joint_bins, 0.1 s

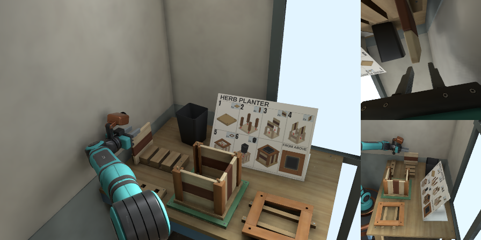R joints -72 -20 132 -96 55 111, 387 415 181, 95 29 -13, -29 96 0, 34. Camera -233 -598 958, 56 63 -54, 71 -70 -8

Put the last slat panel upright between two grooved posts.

128 128 128 127 128 129 78
